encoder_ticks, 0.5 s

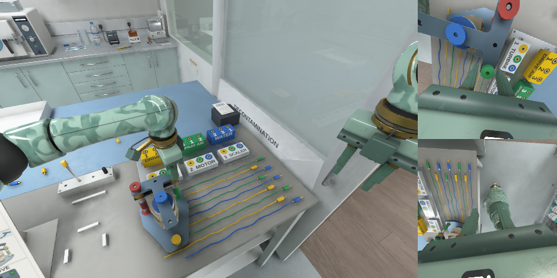R joints 131 67 -115 130 143 -108 144, 327 -283 319, -1 0 -100, -76 -65 1, 41. L joints 79 29 -83 97 115 -111 -136, 455 114 171, 0 0 -100, 86 51 0, 39. Torso joints 461. Base. Head 0 42. Camera 115 0 605, 74 0 -67, 0 -100 0
3538,2806,736,3525,3677,815,3682,41,2948,2379,1098,3149,3353,783,499,39,461,0,0,2048,2048,2525

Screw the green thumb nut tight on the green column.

3538,2806,736,3526,3677,815,3682,41,3021,2382,1002,3149,3361,879,1177,39,461,0,0,2048,2049,2527
